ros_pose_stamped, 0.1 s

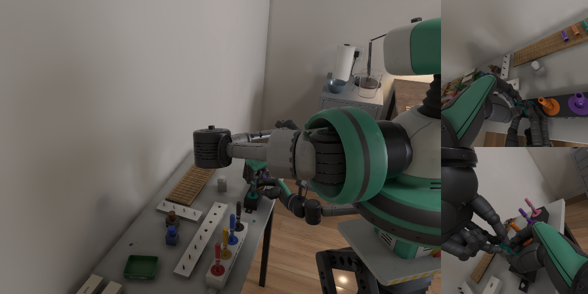R 409 233 73, 44 87 -21, 89 -45 1, 7, tips 15 35 124, 24 56 125, 8 57 125, -10 43 56, -22 42 51. L 408 235 111, -1 0 -100, -19 -98 0, 5, tips 15 -37 125, 24 -57 126, 7 -57 126, -10 -40 66, -21 -39 59. Base. Camera -469 573 840, 82 -20 -54, -24 -97 0
right_pose: {position: {x: 0.4088, y: 0.2328, z: 0.0730}, orientation: {x: -0.662, y: -0.410, z: -0.536, w: 0.327}}
right_gripper: {position: 0.0071}
right_thumb: {thumb_x: 0.0150, thumb_y: 0.0347, thumb_z: 0.1244}
right_index: {index_x: 0.0238, index_y: 0.0564, index_z: 0.1253}
right_middle: {middle_x: 0.0077, middle_y: 0.0572, middle_z: 0.1255}
right_ring: {ring_x: -0.0098, ring_y: 0.0435, ring_z: 0.0555}
right_little: {little_x: -0.0220, little_y: 0.0418, little_z: 0.0506}
left_pose: {position: {x: 0.4082, y: 0.2350, z: 0.1105}, orientation: {x: 0.996, y: -0.093, z: -0.006, w: 0.001}}
left_gripper: {position: 0.0052}
left_thumb: {thumb_x: 0.0153, thumb_y: -0.0366, thumb_z: 0.1253}
left_index: {index_x: 0.0243, index_y: -0.0571, index_z: 0.1263}
left_middle: {middle_x: 0.0069, middle_y: -0.0565, middle_z: 0.1265}
left_ring: {ring_x: -0.0101, ring_y: -0.0402, ring_z: 0.0661}
left_little: {little_x: -0.0212, little_y: -0.0392, little_z: 0.0593}
base: {forward: 0.0000, left: 0.0000, turn_left: 0.000}

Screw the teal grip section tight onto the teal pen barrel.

right_pose: {position: {x: 0.4091, y: 0.2337, z: 0.0733}, orientation: {x: -0.661, y: -0.410, z: -0.536, w: 0.327}}
right_gripper: {position: 0.0000}
right_thumb: {thumb_x: 0.0190, thumb_y: 0.0627, thumb_z: 0.1114}
right_index: {index_x: 0.0208, index_y: 0.0414, index_z: 0.1183}
right_middle: {middle_x: 0.0059, middle_y: 0.0452, middle_z: 0.1195}
right_ring: {ring_x: -0.0099, ring_y: 0.0437, ring_z: 0.0554}
right_little: {little_x: -0.0217, little_y: 0.0418, little_z: 0.0506}
left_pose: {position: {x: 0.4074, y: 0.2353, z: 0.1102}, orientation: {x: 0.983, y: -0.184, z: -0.007, w: 0.005}}
left_gripper: {position: 0.0000}
left_thumb: {thumb_x: 0.0163, thumb_y: -0.0476, thumb_z: 0.1203}
left_index: {index_x: 0.0223, index_y: -0.0481, index_z: 0.1233}
left_middle: {middle_x: 0.0059, middle_y: -0.0505, middle_z: 0.1225}
left_ring: {ring_x: -0.0101, ring_y: -0.0402, ring_z: 0.0641}
left_little: {little_x: -0.0212, little_y: -0.0392, little_z: 0.0573}
base: {forward: -0.0001, left: 0.0001, turn_left: 0.000}
